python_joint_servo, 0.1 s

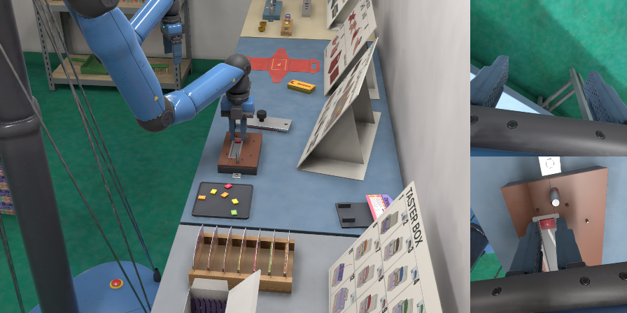R joints -26 16 84 0 -99 146, 487 -18 50, 0 0 -100, 87 -50 0, 21. L joints 34 16 99 0 -115 -34, 445 457 134, 0 0 -100, 0 100 0, 94. Torso joints 755. Base. Camera -133 -1442 965, 33 78 -54, 92 -40 -1
right.servo_j([-0.454, 0.271, 1.461, -0.002, -1.734, 2.550])
right.gripper.move(0.021)
left.servo_j([0.585, 0.273, 1.726, 0.000, -1.999, -0.585])
left.gripper.move(0.094)
torso.move(0.755)
base.move(0.000, 0.000, 0.000)

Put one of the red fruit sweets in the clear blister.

right.servo_j([-0.402, 0.224, 1.582, -0.001, -1.807, 2.498])
left.servo_j([0.584, 0.272, 1.729, -0.001, -2.001, -0.584])
